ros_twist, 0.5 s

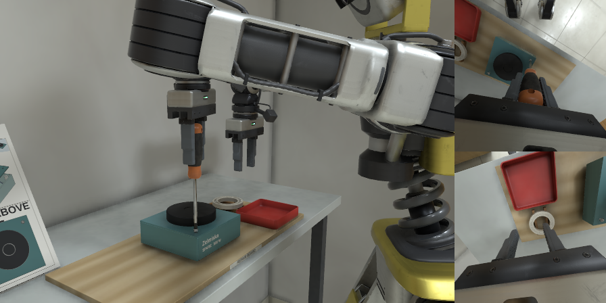R 308 -295 134, 0 0 -100, 45 89 0, 51. L 375 6 216, -1 1 -100, 20 98 0, 33. Base. Camera 220 721 368, 13 -97 -19, -99 -13 0

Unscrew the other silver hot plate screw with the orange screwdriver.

right_twist: {linear: {x: 0.000, y: 0.000, z: 0.000}, angular: {x: 0.00, y: 0.00, z: 0.00}}
right_gripper: {position: 0.051}
left_twist: {linear: {x: -0.001, y: 0.004, z: 0.000}, angular: {x: 0.01, y: 0.00, z: 2.19}}
left_gripper: {position: 0.023}
cmd_vel: {linear: {x: 0.000, y: 0.000}, angular: {z: 0.000}}
